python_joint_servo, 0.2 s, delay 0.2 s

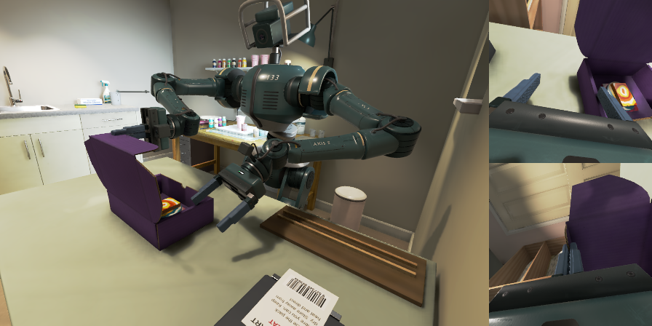R joints 91 15 -109 92 -3 -75 20, 646 -13 216, 100 3 -3, -3 0 -100, 2. L joints 58 60 -78 111 17 -40 -112, 574 224 80, 84 -22 -49, -23 -97 4, 110. Torso joints 406. Base. Camera 864 557 342, -73 -60 -32, -65 76 4
right.servo_j([1.589, 0.255, -1.911, 1.597, -0.048, -1.314, 0.343])
right.gripper.move(0.002)
left.servo_j([1.019, 1.045, -1.359, 1.935, 0.289, -0.696, -1.949])
left.gripper.move(0.110)
torso.move(0.406)
base.move(0.000, 0.000, 0.000)

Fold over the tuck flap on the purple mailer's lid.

right.servo_j([1.466, 0.178, -2.043, 1.439, -0.481, -1.490, 0.573])
right.gripper.move(0.000)
left.servo_j([1.029, 1.032, -1.388, 1.921, 0.295, -0.725, -1.972])
